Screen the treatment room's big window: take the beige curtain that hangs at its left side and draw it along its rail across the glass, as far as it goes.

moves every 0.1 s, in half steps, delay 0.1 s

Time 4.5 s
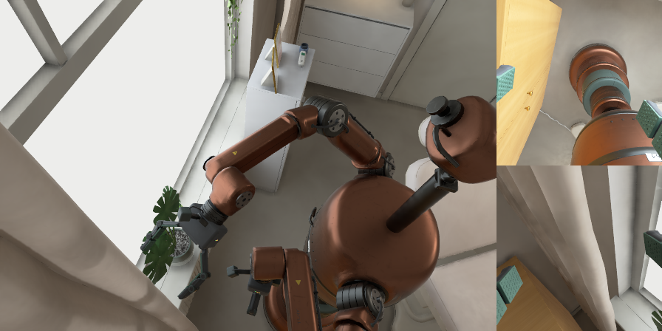C558 R458700296437550441431500573138e560676396 L521761302500600500529500596138e547700216

R444540451500500500460
R454532458500500500460
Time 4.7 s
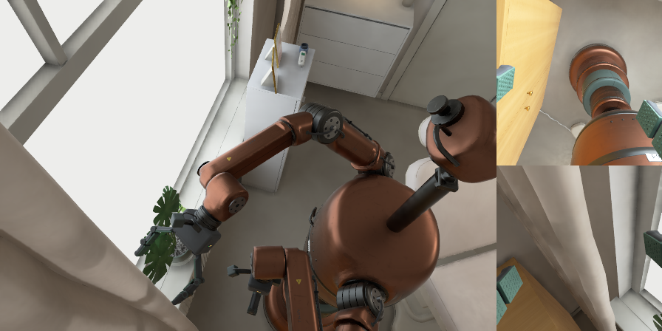C558 R453704292437550441431500573138e556681391 L521761302500600500529500596138e546700216

R469524470498500501460 L501498502
R484510487498502501460
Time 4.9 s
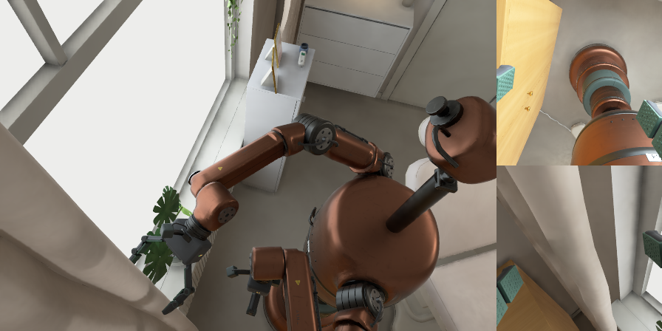C558 R449707288438551441431500572131e553685387 L521761301500600500529500596138e546700216

R492506495498502501460
R498500501501502502460
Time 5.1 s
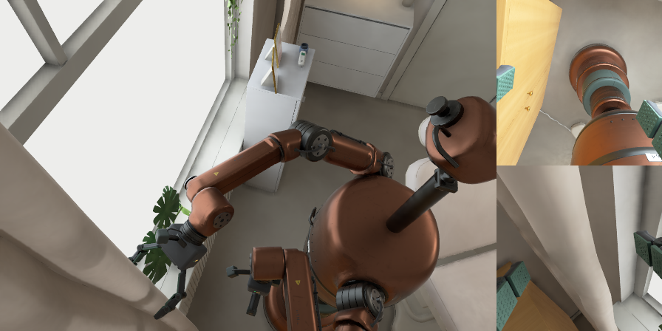C558 R447708286437550441431500573114e552686386 L521761302500600500529500596138e546700216

R500500500501500502460
R500500500500500500460
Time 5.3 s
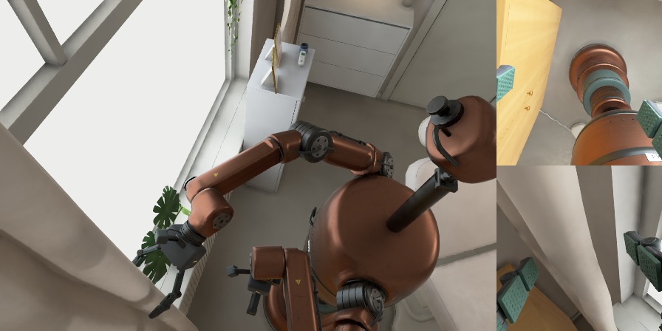C558 R447708286437550441432500573101e552686386 L521761302500600500529500596138e546700216

R500500500500500500490
R500500500500500500490
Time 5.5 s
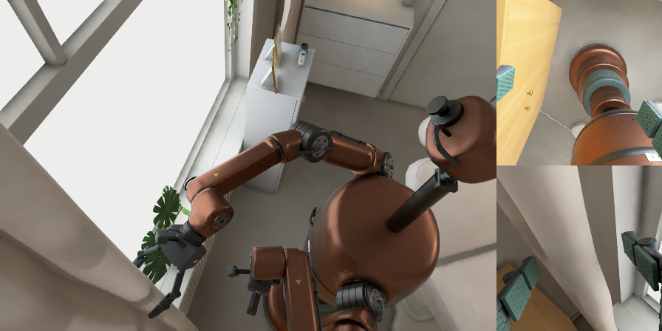C558 R447708286437550441432500573100e552686386 L521761302500600500529500596138e546700216

R500500500500500500490
hold
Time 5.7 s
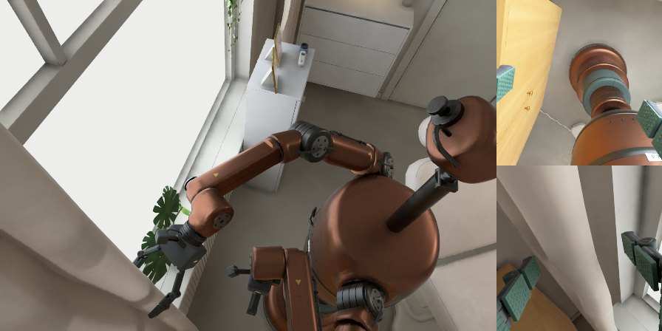C558 R447708286437550441432500573100e552686386 L521761302500600500529500596138e546700216

hold
hold
R507500522
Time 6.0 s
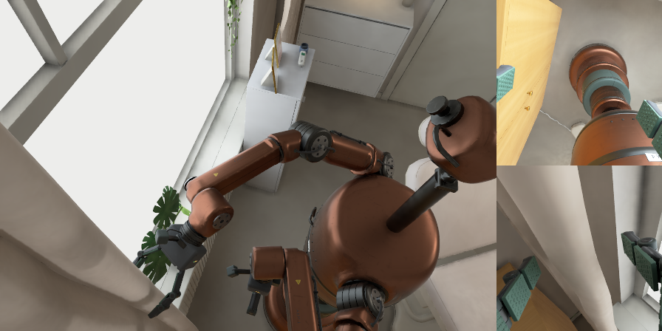C558 R447708287437550441431500573100e552686386 L521761302500600500529500596138e546700216

R514500548
R526500583
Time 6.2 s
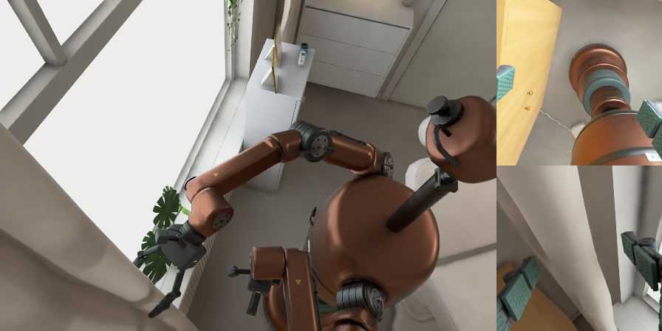C558 R447708287437550440431500573100e553685389 L521761302500600500529500596138e546700216

R534500611
R540498631
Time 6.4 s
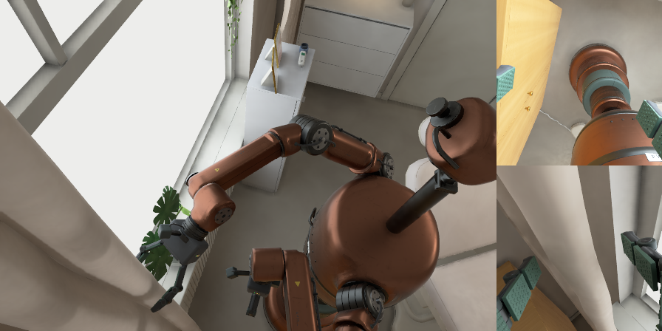C558 R449708294437549440431500572099e555681398 L521761301500600500529500596138e547700216

R543498639
R543498639e553466621
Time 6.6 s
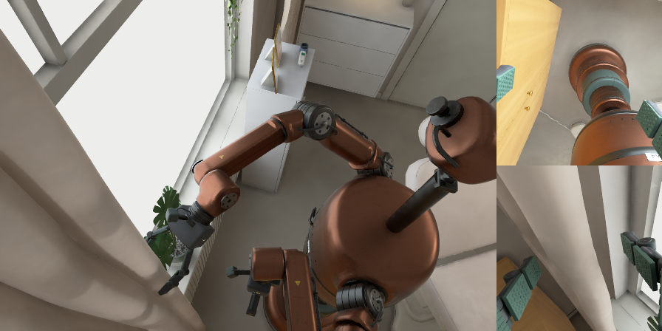C558 R453708305437549440430499572099e558679409 L521761302500600500529500596138e547700216

R542498637e556472616
R542498637501506497490
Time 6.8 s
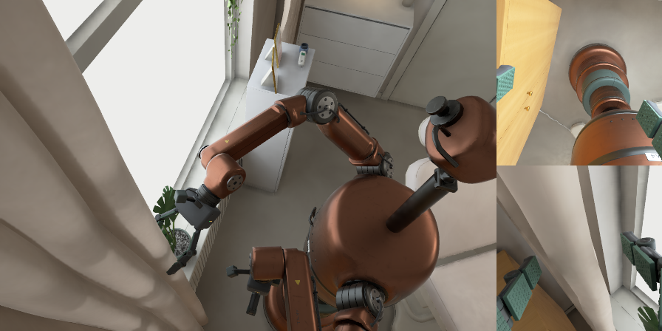C558 R456708316438549439430499571098e562677420 L521761302500600500529500596138e547700216

R543498639
R543498639
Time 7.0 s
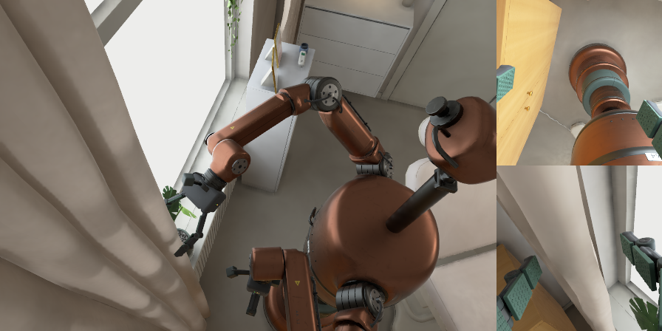C558 R460708327438549439429499571097e566677431 L521761302500600500529500596138e547700216

R542498637
R542498637
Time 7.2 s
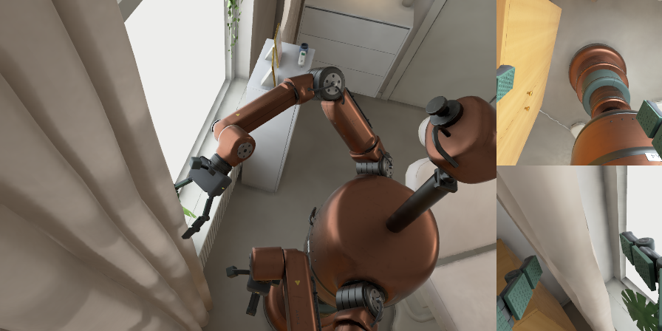C558 R463708339438549438429499570097e571678441 L521761302500600500529500596138e547700216

R541498636
R541498636e578508583
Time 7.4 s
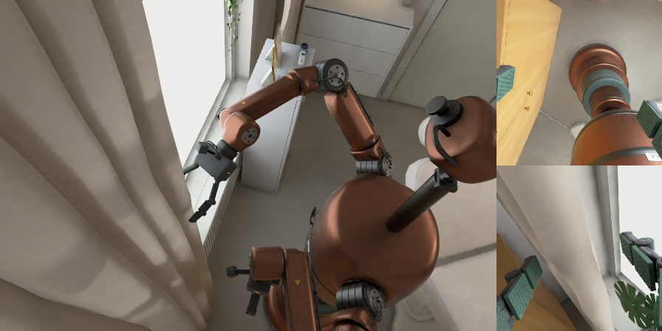C558 R467708350439549438429499570097e576681450 L521761302500600500529500596138e547700216

R541498636e581510576
R542498637e581514574
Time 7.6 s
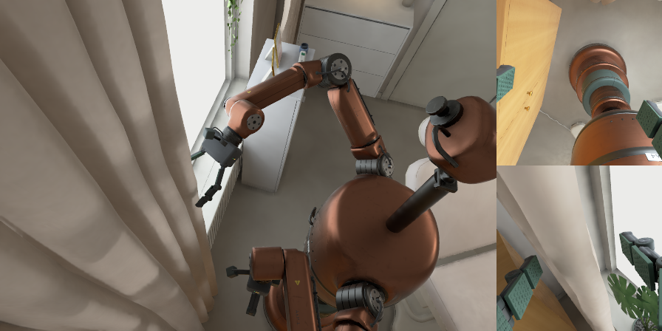C558 R470708362439549438428499570096e581683458 L521761302500600500529500596138e547700216

R542498637e582518571
R542498637501510497490e580522565
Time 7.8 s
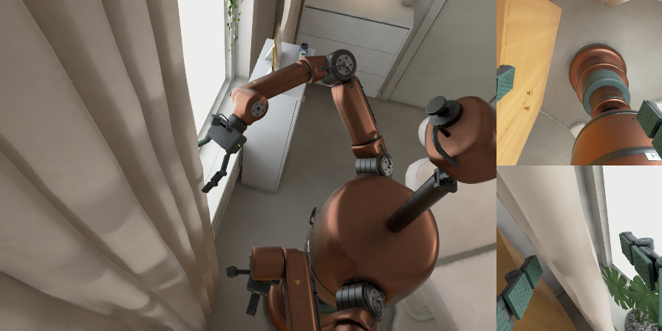C558 R473708373439549438428499569096e587687465 L521761302500600500529500596138e547700216

R541498636e583522558
R541498636
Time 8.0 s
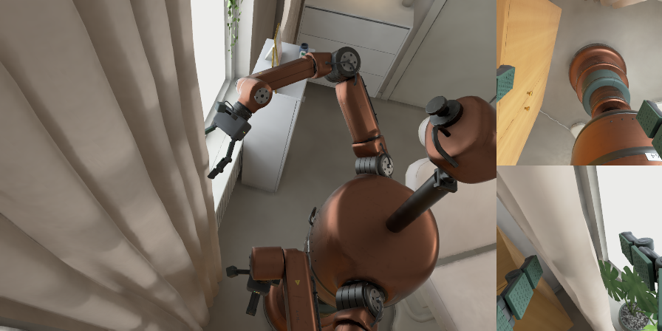C558 R477708385440549438428499569096e593690471 L521761302500600500529500596138e547700216

R541500636
R541500636
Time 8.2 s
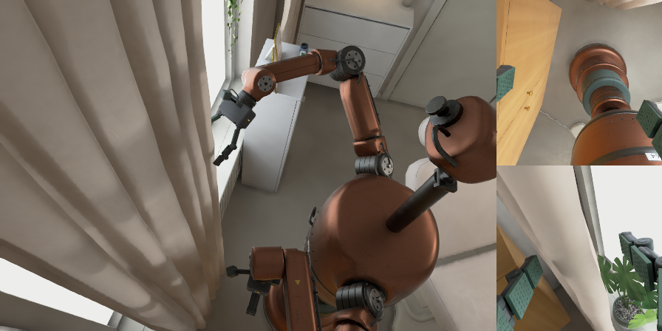C558 R480708396440549437428499569095e599693476 L521761302500600500529500596138e547700216

R541500636
R542500637e576524532
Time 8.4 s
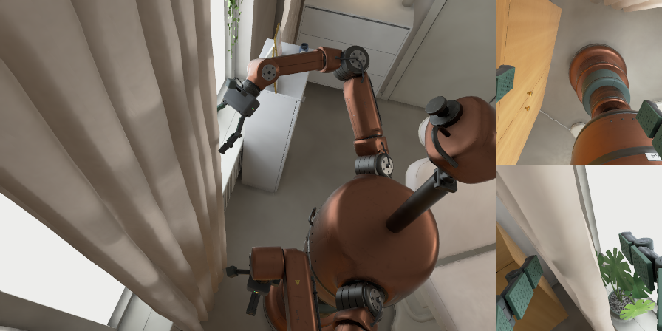C558 R484708407440550437428499569095e605697480 L521761302500600500529500596138e547700216

R542500637
R542500637
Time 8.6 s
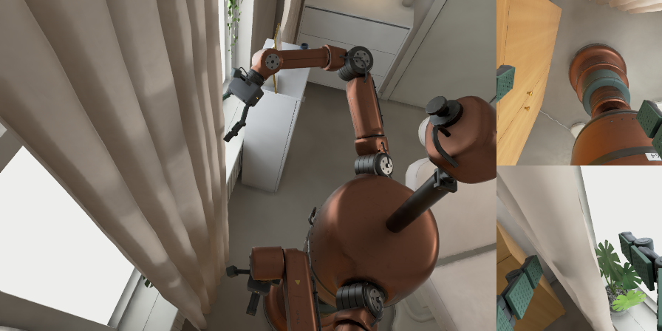C558 R487708418440550437428499569095e610699483 L521761302500600500529500596138e547700216

R541500636
R542500637
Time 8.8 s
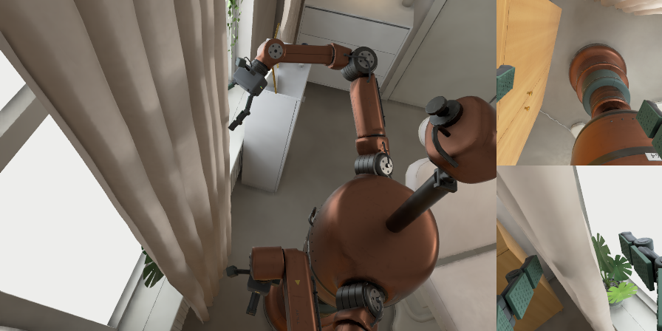C558 R490708430440550437428499569095e614702485 L521761302500600500529500596138e547700216

R542500637e552520514
R542500637e545516511
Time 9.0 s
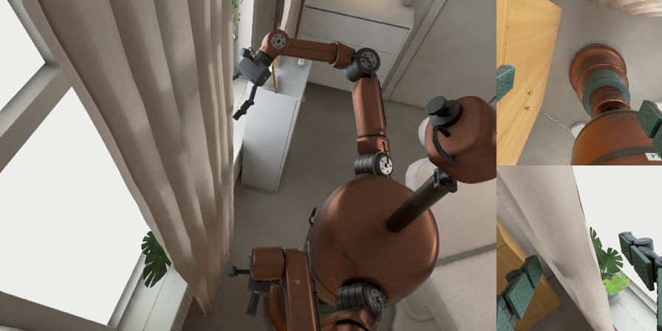C558 R494708441440550437428499569095e618704486 L521761302500600500529500596138e547700216

R541500636e539514508
R541500636e532514508
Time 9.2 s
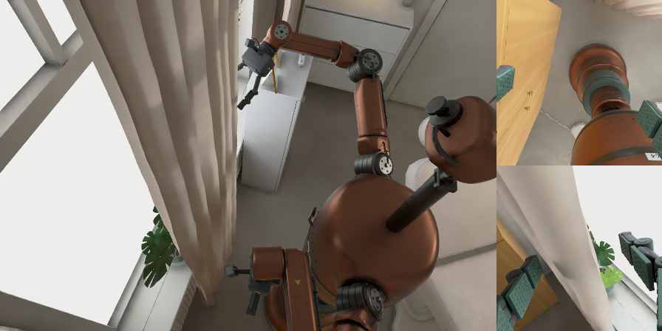C558 R497708452440550437428499569095e620705487 L521761302500600500529500596138e547700216

R542500637
R542500637
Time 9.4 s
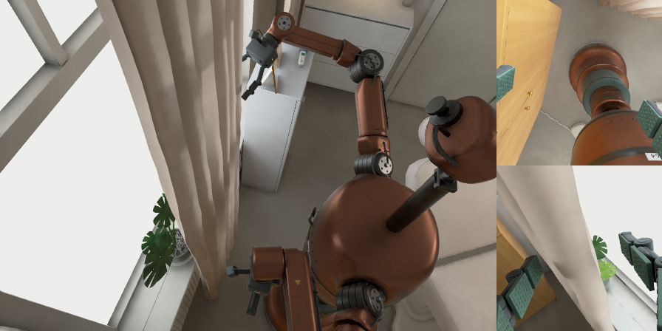C558 R501708464440550437428499569095e621707487 L521761302500600500529500596138e547700216

R541500636
R538500628
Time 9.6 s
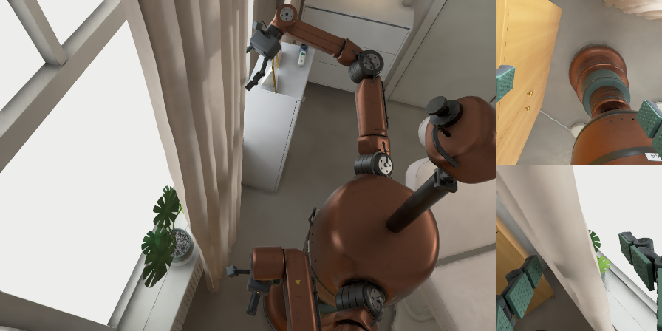C558 R504708475440550437428499569095e620708488 L521761302500600500529500596138e547700216

R536500617
R531500602
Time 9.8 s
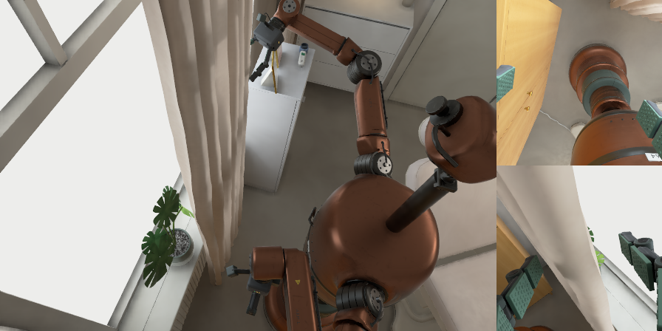C558 R507708486440550437428499569095e618709488 L521761302500600500529500596138e547700216

R525500586e487500499
R521500570e492498498
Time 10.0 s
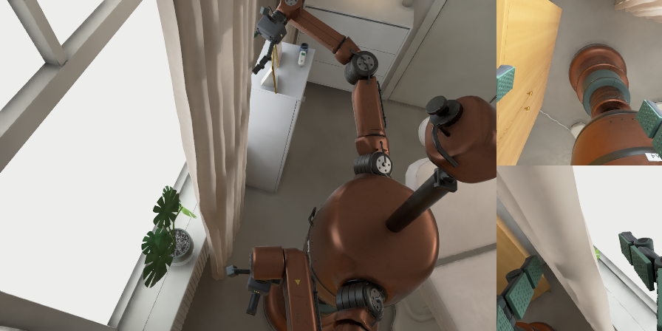C558 R510708494440550437428499569095e615709488 L521761302500600500529500596138e547700216

R518500557
R515500545
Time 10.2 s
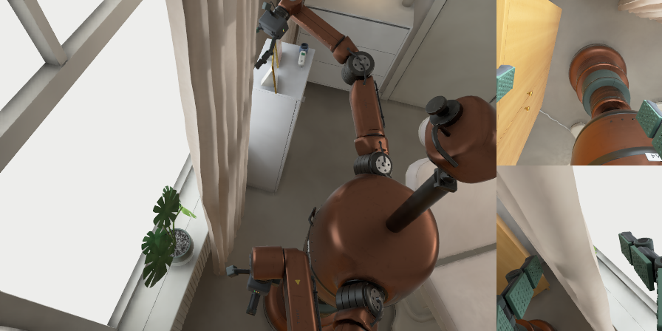C558 R512708500440550437428499569095e612709488 L521761302500600500529500596138e547700216

R511500536
R508500523
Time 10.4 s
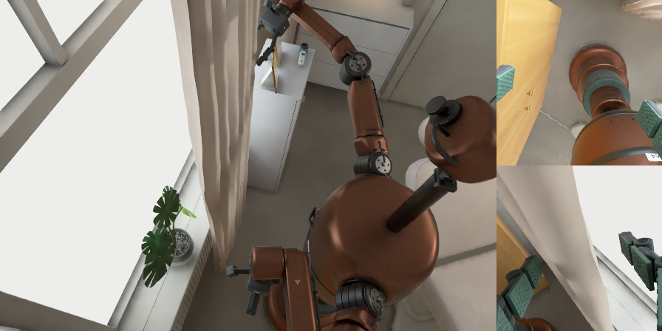C558 R513708503440550437428499569095e610710488 L520761302500600500529500596138e546700216

hold
hold
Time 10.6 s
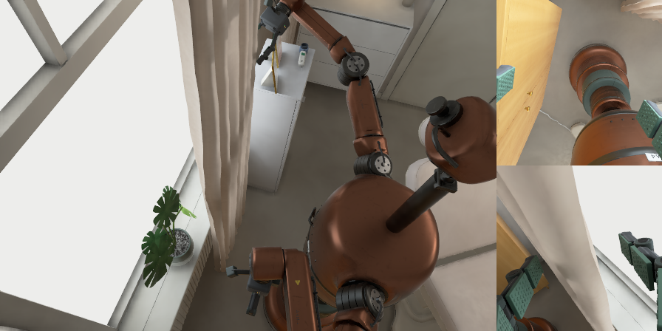C558 R513708503440550437427499569095e609710488 L520761301500600500529500596138e547700216

R505500518499514498500
L505498504
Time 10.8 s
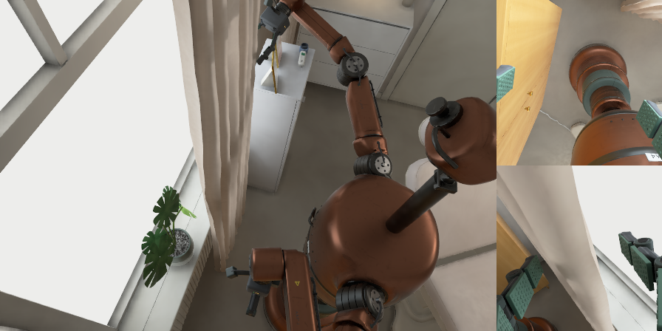C558 R513708503440550437427499569095e609710488 L520761301500600500529500596138e547700216

hold
R505500518499514498524
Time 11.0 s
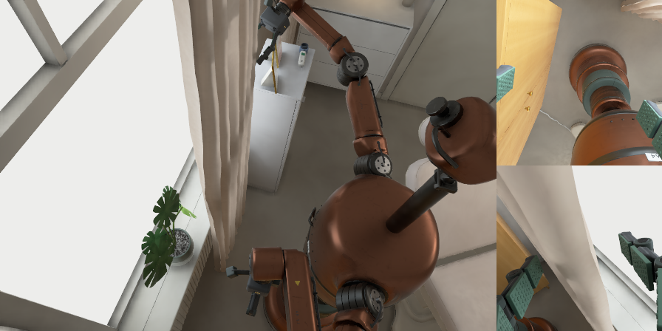C558 R513708503440549437427499568095e609710488 L521761301500600500529500596138e547700216

hold
hold
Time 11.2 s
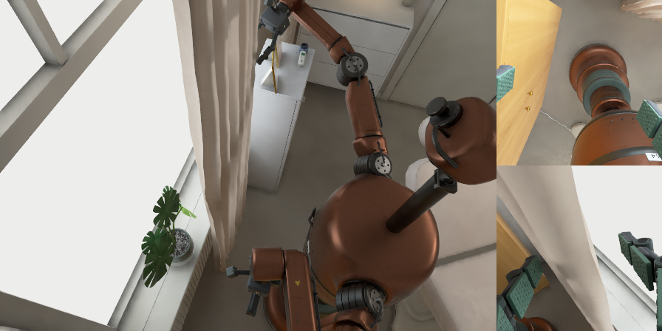C558 R513708505439550438429500570098e611710488 L521761302500600500529500596138e546700216

hold
R495496492502504499500
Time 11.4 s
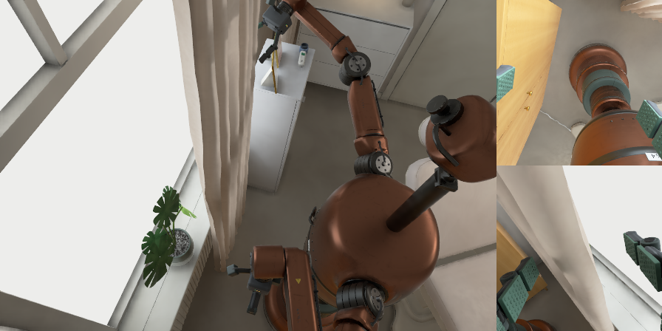C558 R514708507437549440431500572113e612710488 L521761303500600500529500596138e546700216

hold
R499498498500500500519 L499500498
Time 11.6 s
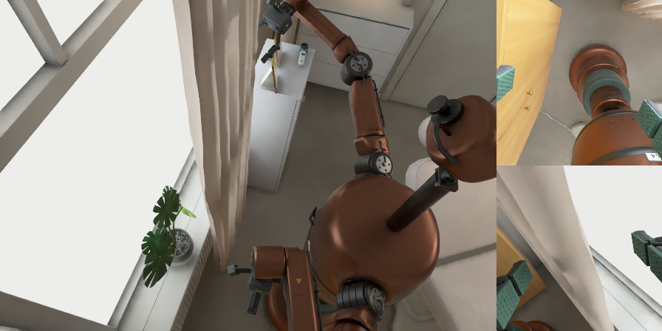C558 R513708506437550441431500573119e613710488 L521761302500600500529500596138e547700216

R514490510500500500500
R530482516
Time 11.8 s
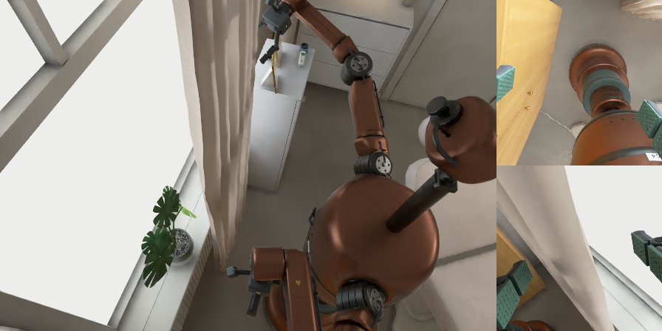C558 R513708505437550441431500573122e612710488 L521761302500600500529500596138e547700216

R554472517
R578470514
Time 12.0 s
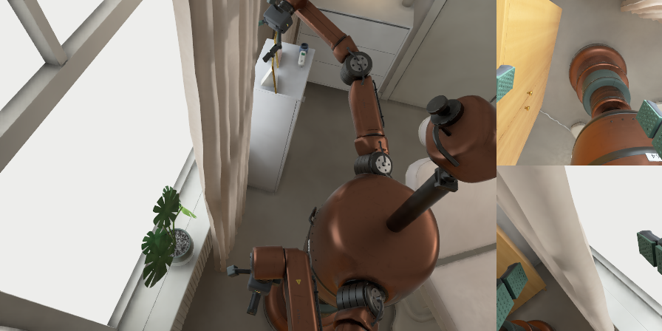C558 R516706507437550441431500573136e613709488 L521761302500600500529500596138e546700216

R600476504
R613484491
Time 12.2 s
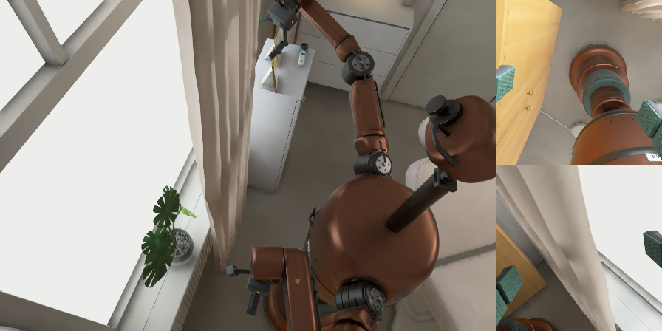C558 R522704508437550441432500573138e619709488 L521761302500600500529500596138e546700216

R608492480
R595496477
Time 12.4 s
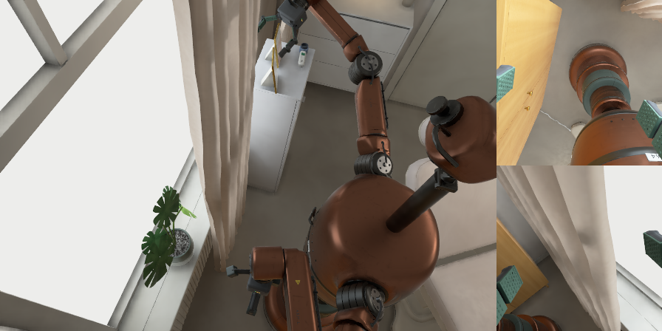C558 R532703508436550441432499573138e629710489 L521761302500600500529500596138e546700216

R571498477
R552500481
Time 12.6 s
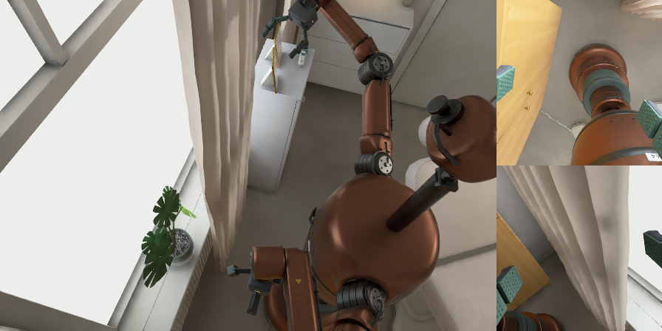C558 R540702506436550441432499573138e637712489 L521761302500600500529500596138e546700216

R530502488
R516500495
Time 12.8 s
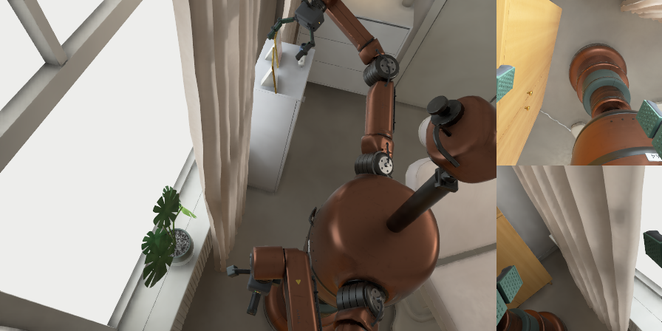C558 R544702504436550441432499573138e640713489 L521761302500600500529500596138e546700216

R504500499
hold
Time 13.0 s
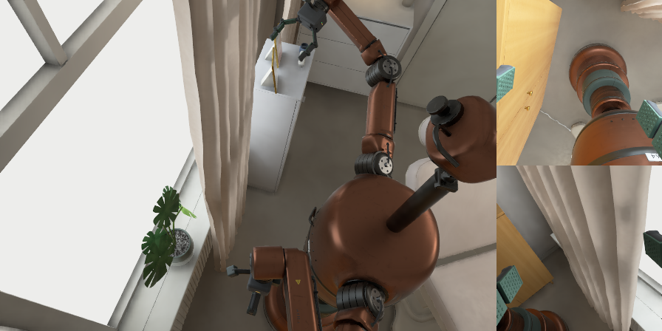C558 R546702504437550441432500573138e641714489 L521761302500600500529500596138e546700216

hold
hold
